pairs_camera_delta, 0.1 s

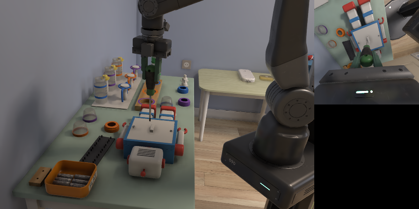R -20 -90 872, -4 89 45, 93 20 -31, 31. Base. Camera 585, 4 -89 -45

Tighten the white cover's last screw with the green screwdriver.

position x=-17 y=-2 z=+2 rotation rx=+1.1 ry=-26.0 rz=-12.8 grip=-10 | base forward=+0 left=+0 turn_left=+0.0
